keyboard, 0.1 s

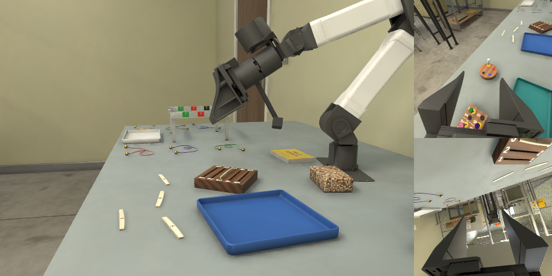R 18 99 756, -84 54 -6, 2 -9 -100, 75. L 25 93 87, -60 45 67, 80 26 54, 75. Camera 217, 0 19 98, 100 1 0

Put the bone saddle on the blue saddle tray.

R> d3 f9 s9 i2 q6 l3
